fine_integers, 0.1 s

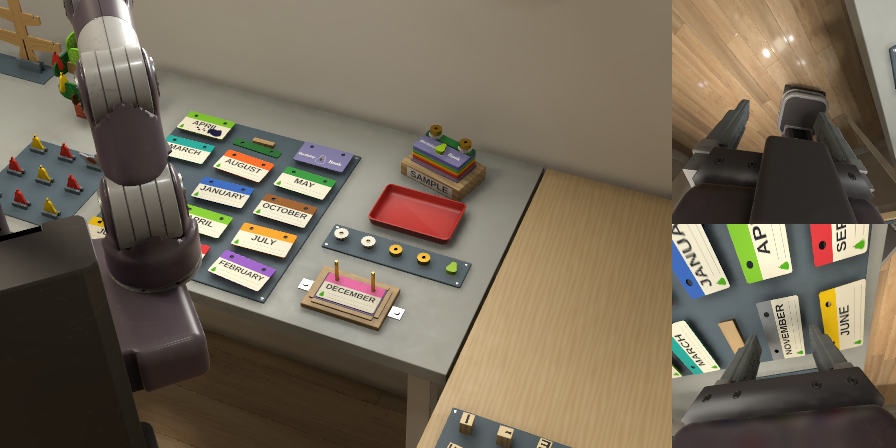R 427 -214 41, 1 0 -100, -68 73 0, 68. L 451 237 100, 0 0 -100, 0 -100 0, 94. Base. Camera -987 -96 1235, 69 -24 -69, -35 -94 -3
42693,-21442,4137,-11465,29193,-9,6811,45067,23662,10006,-31411,0,27,9400,0,0,0

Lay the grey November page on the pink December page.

42778,-21475,2594,-11456,29185,-17,6811,45100,23643,9993,-31410,1,16,9400,-3,8,1
